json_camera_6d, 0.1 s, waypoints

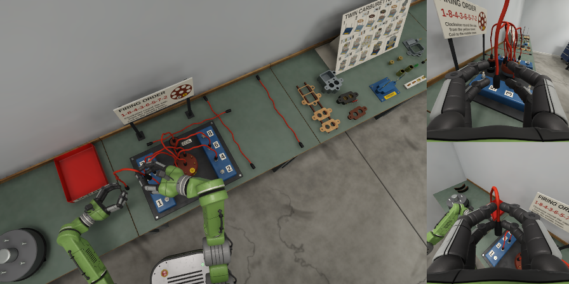R -225 105 836, -88 -14 46, 31 -90 31, 3, tips 18 -9 148, 18 11 148, -18 12 146, -18 -12 146. L -401 209 1113, 68 -65 33, 73 63 -27, 32, tips 18 24 147, 18 -24 147, -18 -24 147, -18 23 146. Base. Camera 1354, 3 -32 -95
{"right": {"position": [-0.225, 0.105, 0.836], "rotation": [-0.367, -0.412, -0.834, 0.307, -0.900, 0.309], "gripper": 0.003, "thumb": [0.018, -0.009, 0.148], "index": [0.018, 0.011, 0.148], "middle": [-0.018, 0.012, 0.146], "ring": [-0.018, -0.012, 0.146]}, "left": {"position": [-0.401, 0.209, 1.113], "rotation": [0.032, -0.429, -0.903, 0.731, 0.626, -0.272], "gripper": 0.032, "thumb": [0.018, 0.024, 0.147], "index": [0.018, -0.024, 0.147], "middle": [-0.018, -0.024, 0.147], "ring": [-0.018, 0.023, 0.146]}, "base": [0.000, 0.000, 0.000]}

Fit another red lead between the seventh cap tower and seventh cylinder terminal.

{"right": {"position": [-0.226, 0.105, 0.836], "rotation": [-0.371, -0.414, -0.831, 0.309, -0.899, 0.310], "gripper": 0.000, "thumb": [0.018, 0.007, 0.141], "index": [0.018, -0.011, 0.138], "middle": [-0.018, -0.003, 0.141], "ring": [-0.018, 0.002, 0.140]}, "left": {"position": [-0.400, 0.207, 1.113], "rotation": [0.032, -0.429, -0.903, 0.730, 0.626, -0.272], "gripper": 0.030, "thumb": [0.018, 0.021, 0.147], "index": [0.018, -0.021, 0.147], "middle": [-0.018, -0.022, 0.147], "ring": [-0.018, 0.022, 0.146]}, "base": [0.000, 0.000, 0.000]}
